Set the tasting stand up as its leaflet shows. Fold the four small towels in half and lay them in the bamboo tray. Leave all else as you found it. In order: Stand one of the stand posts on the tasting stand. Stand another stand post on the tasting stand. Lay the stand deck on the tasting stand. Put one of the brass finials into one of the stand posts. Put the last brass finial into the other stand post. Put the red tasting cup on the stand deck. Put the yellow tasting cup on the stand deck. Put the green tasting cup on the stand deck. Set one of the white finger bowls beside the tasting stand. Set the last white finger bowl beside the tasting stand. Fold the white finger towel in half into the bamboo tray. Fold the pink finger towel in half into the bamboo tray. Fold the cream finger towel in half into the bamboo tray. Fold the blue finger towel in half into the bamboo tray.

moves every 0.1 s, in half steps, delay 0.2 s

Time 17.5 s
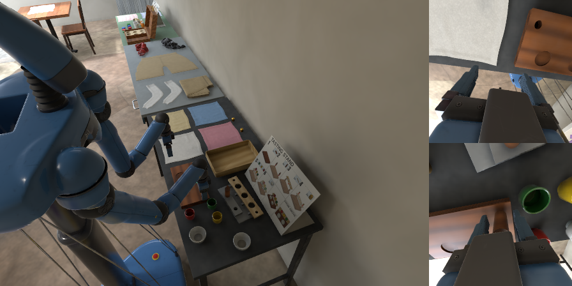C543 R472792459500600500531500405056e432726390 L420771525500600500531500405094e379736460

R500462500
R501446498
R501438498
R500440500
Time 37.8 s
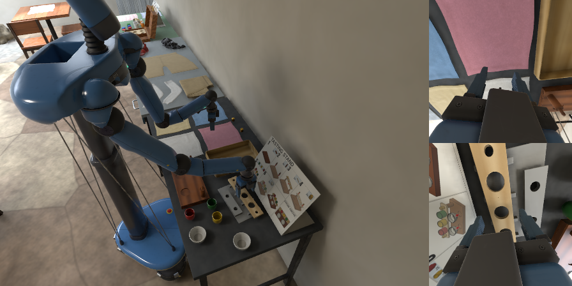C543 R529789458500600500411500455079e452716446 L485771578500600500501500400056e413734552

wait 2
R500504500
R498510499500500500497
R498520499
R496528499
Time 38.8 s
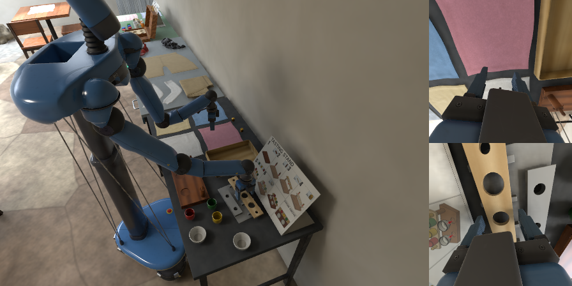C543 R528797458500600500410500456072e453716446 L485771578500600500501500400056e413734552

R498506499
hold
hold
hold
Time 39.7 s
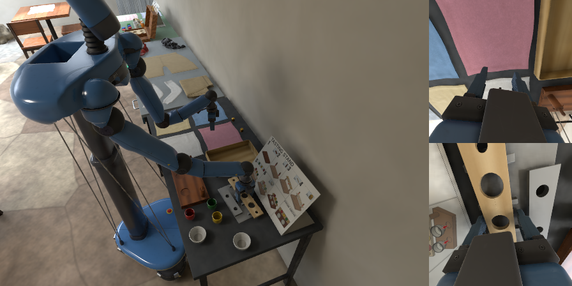C543 R528799458501600500410500456057e453715446 L485771578500600500501500400056e413734552

R500500500500500500490
R498500499500500500490
hold
hold
R500500500
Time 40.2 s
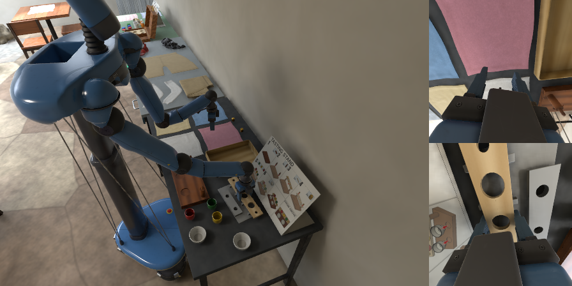C543 R528799458501600500410500456055e453715446 L485771578500600500501500400056e413734552

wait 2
R500496500
R500490500
R500480500
R497472501
R490464505
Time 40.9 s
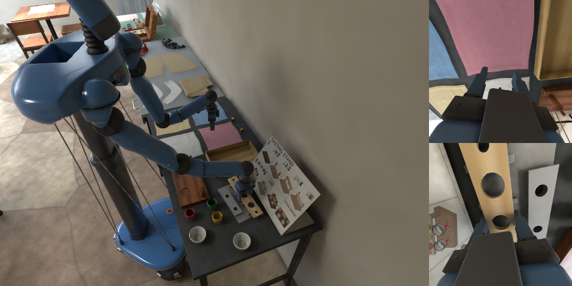C543 R528797458501600500410500456055e452716446 L485771578500600500501500400056e413734552

R482460508
R470458512
R464454517
R462452518
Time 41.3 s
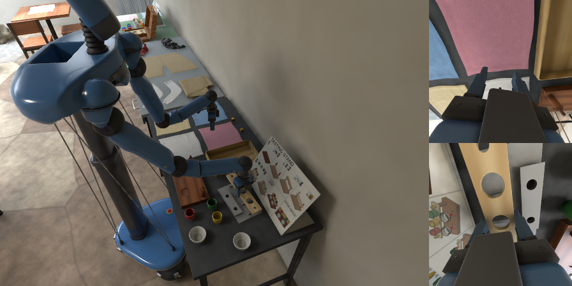C543 R524788459501600500410501456055e445721446 L485771578500600500501500400056e413734552

R460452517
R460454517
R460458517
R455468520
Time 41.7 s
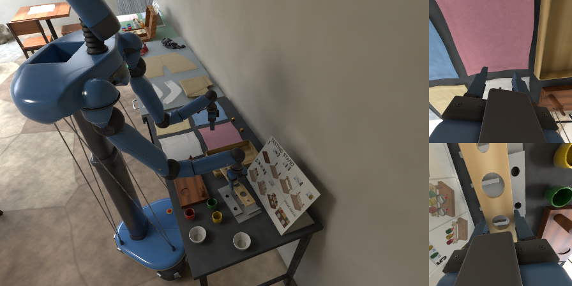C543 R516777463501600500410501456055e437726446 L485771578500600500501500400056e413734552

R449480524501502503500
R444492524501504503500
R442498526500506500500
R442500526
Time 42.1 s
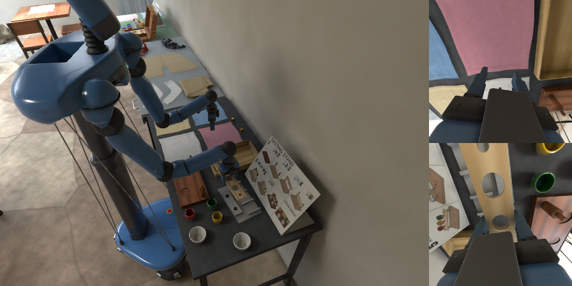C543 R504773468500600500410500457055e429730447 L485771578500600500501500400056e413734552

R442500526500504500500
R439500527499506502500
R439500527
R442500526502504501500
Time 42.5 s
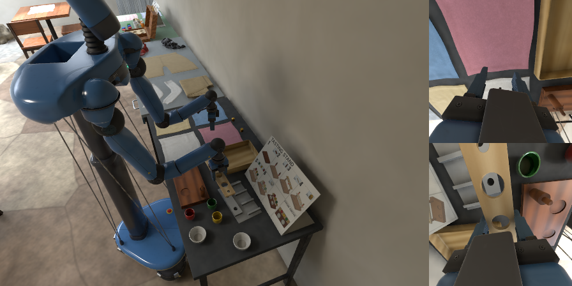C543 R491773474501600499408500461055e418733446 L485771578500600500501500400056e413734552

R442500526502504501500
R442498526500504500500
R442498526500504500500
R440500525500504500500
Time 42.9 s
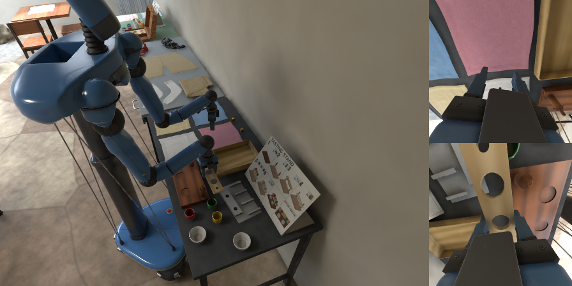C543 R478772480501600500407501464055e409735444 L485771578500600500501500400056e413734552

R442500526499504502500
R451502523501504503500
R462504516502504501500
R478504509
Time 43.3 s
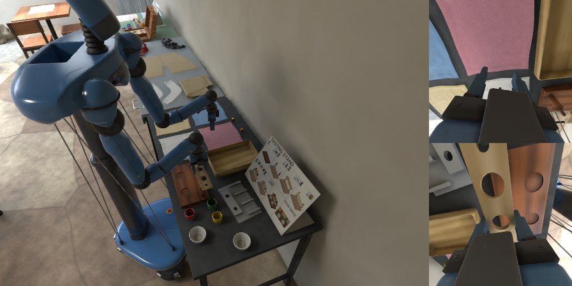C543 R465773485500600500406500467055e402736442 L485771578500600500501500400056e413734552

R492502504
R497502501
hold
hold
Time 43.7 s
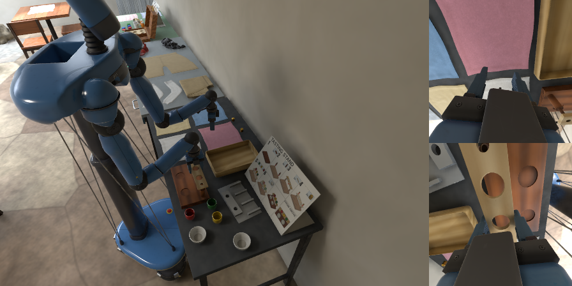C543 R462774486500600500405500468055e400736441 L485771578500600500501500400056e413734552

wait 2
R500500500
R500502500
R500504500
R500508500
R500510500
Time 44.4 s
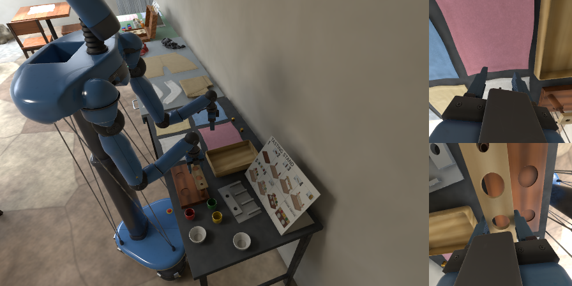C543 R462774486500600500405500468055e400736441 L485771578500600500501500400056e413734552

R500510500
R500510500
R500510500
R500510500
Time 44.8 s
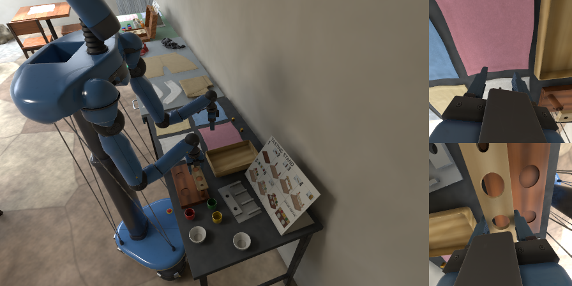C543 R463776486500600500405500468055e400736440 L485771578500600500501500400056e413734552

R500512500
R500514500
R500514500
R498512499
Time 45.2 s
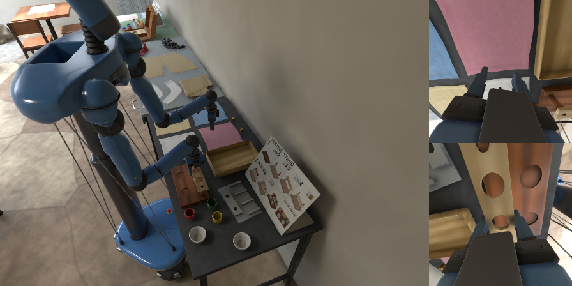C543 R463779486500600500405500468055e399736440 L485771578500600500501500400056e413734552

R498508499
R500506500
hold
hold
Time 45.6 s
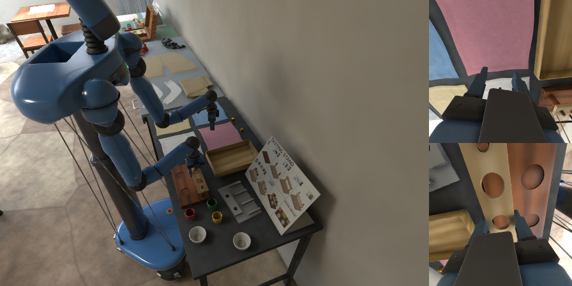C543 R463781486501600500405501468055e399736440 L485771578500600500501500400056e413734552

hold
hold
R500504500
R500504500500500500511
R500502500
R500500500500500500525
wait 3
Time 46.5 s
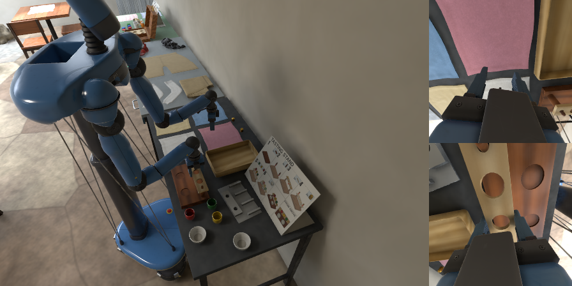C543 R463781486500600500405500468059e399737440 L485771578500600500501500400056e413734552

hold
hold
R500498500
R500492500
R500484500
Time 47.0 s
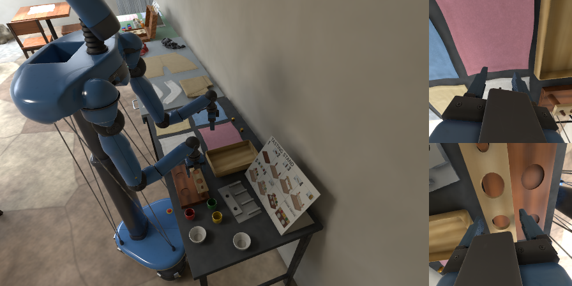C543 R463781486501600500405500468080e399737440 L485771578500600500501500400056e413734552

R500472500
R500462500
R498466499
R498476499
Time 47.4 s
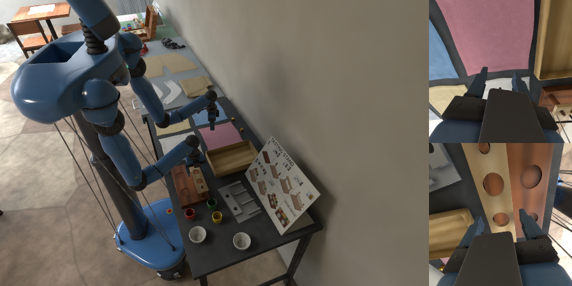C543 R463776486501600500405501468080e400736441 L485771578500600500501500400056e413734552

R500488500
hold
hold
R498498487 L511502504501498498500
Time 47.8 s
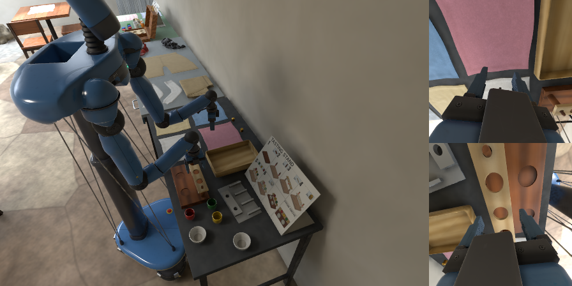C543 R463772486501600500405501468080e401736441 L485771578500600500501500400056e413734552

R498494471 L524508511502494494500
R496492447 L542514520502492490500
R494490428 L557518525503488486497
R494490417 L564518528504486484500
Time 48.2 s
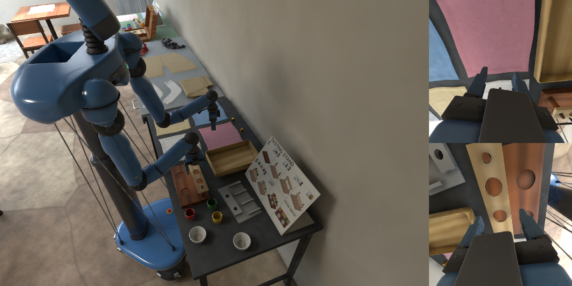C543 R462771482501600500405501468080e398737439 L489773580503600501504501400056e415734553

R495492415 L568520529502486484500
R495494415 L570520530502486484500
R496496413 L569520532504486482500
R498498412 L569520532504486482500
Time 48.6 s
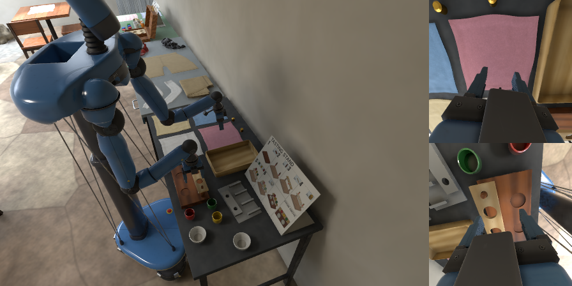C543 R461769463500600501405501468080e390736435 L503777586514599503514501401053e423731556

R500502413498500499497 L569520532504486484497
R500506413498500499497 L569518532504486482500
R500510413 L567518531504486482500
R501512411 L566518530504486484500
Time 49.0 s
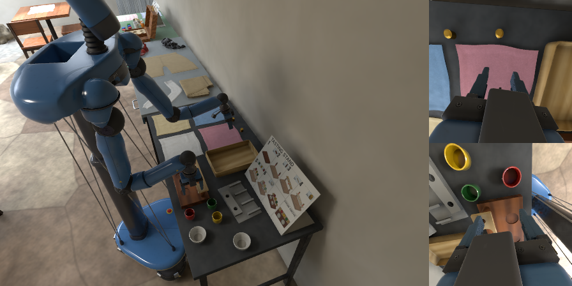C543 R461769444501600501405501468080e385736436 L519782593524597508525502403050e431727559

R501512411 L562516529504486484500
R503512411 L546512521502490488500
R502512413 L527508512501494492500
R500510423 L512502507
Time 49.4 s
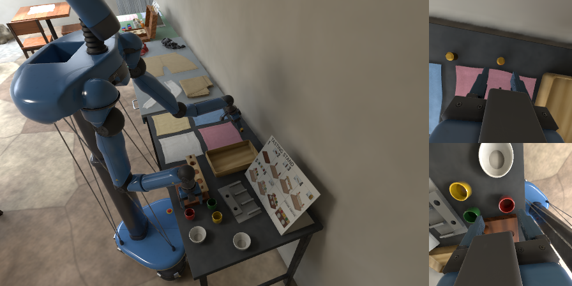C543 R461772425501600501405501468077e386736439 L532786600534593513535501406050e439722563

R502506437
R502504460 L500498500
R500502483
hold
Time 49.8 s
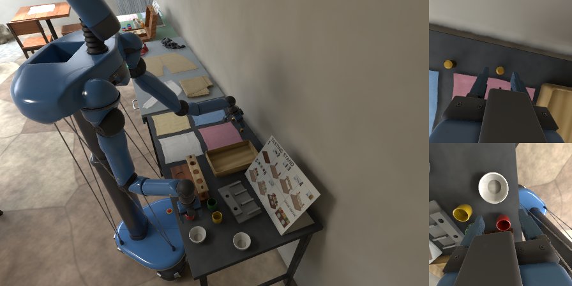C543 R461774409501600501405501468077e390737439 L535787601536592514537500407050e440722563

R501500498
hold
hold
L502506501500500500497
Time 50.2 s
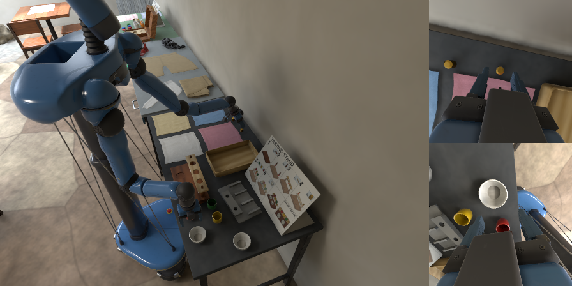C543 R461774408501600500405501468077e390737439 L535787601536592514537500407050e440722563

L504514501
L508524503
L512532502
L510534502500500500497
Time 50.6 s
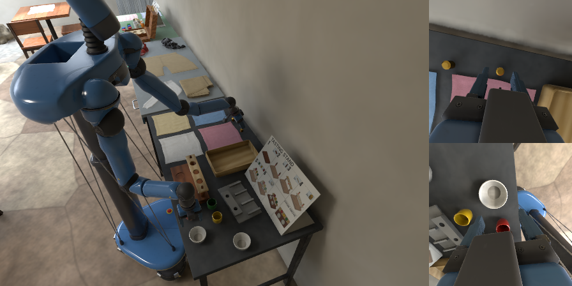C543 R461774408501600500405501468077e390737439 L536790601536592514537500407047e442720564

L508532503
L504526501
L500520500
L498514499
